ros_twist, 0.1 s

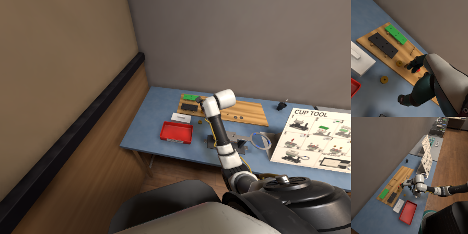R 479 -339 131, 0 -1 -100, 94 -35 0, 66, tips 15 6 125, 24 88 126, 6 88 126, -10 40 65, -21 39 59. Base. Head -15 50. Camera 66 -24 663, 62 -17 -77, -26 -97 0

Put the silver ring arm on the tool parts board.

twist: {linear: {x: -0.112, y: -0.037, z: 0.050}, angular: {x: 0.00, y: 0.00, z: 0.13}}
gripper: {position: 0.066}
thumb: {thumb_x: 0.000, thumb_y: 0.000, thumb_z: 0.000}
index: {index_x: 0.000, index_y: 0.000, index_z: 0.000}
middle: {middle_x: 0.000, middle_y: 0.000, middle_z: 0.000}
ring: {ring_x: 0.000, ring_y: 0.000, ring_z: 0.000}
little: {little_x: 0.000, little_y: 0.000, little_z: 0.000}
cmd_vel: {linear: {x: 0.000, y: 0.000}, angular: {z: 0.00}}
head: {pan: 0.00, tilt: 0.00}
